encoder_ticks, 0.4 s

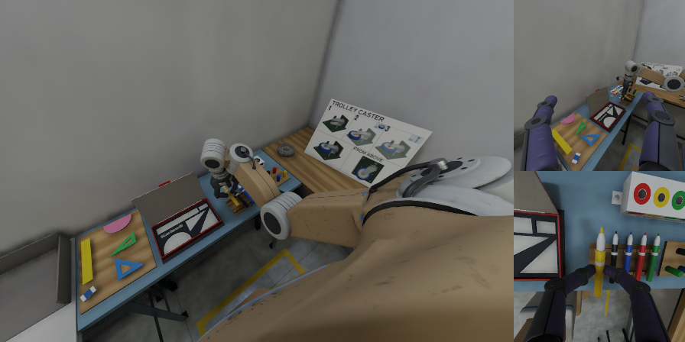R joints 35 -10 3 75 -53 -113 140, 469 -202 956, 11 -14 -98, 4 -99 14, 8, tips 0 -12 145, 0 12 146. L joints -24 42 52 130 -59 30 157, 329 311 1227, 62 -78 -7, -78 -62 8, 126, tips 0 75 146, 0 -74 147. Torso joints 629. Base. Head -37 46. Camera 80 -46 1500, 56 -42 -72, -60 -80 0
2448,1934,2083,2903,1440,766,3642,8,0,-12,145,0,12,146,1774,2531,2644,3532,1372,2393,3837,126,0,75,146,0,-74,147,629,0,0,2048,1630,2571

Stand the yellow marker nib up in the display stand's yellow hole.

2371,1966,2067,3127,1451,832,3607,0,0,2,139,0,-9,136,1775,2532,2643,3532,1372,2392,3839,126,0,75,146,0,-74,147,629,0,0,2048,1631,2569
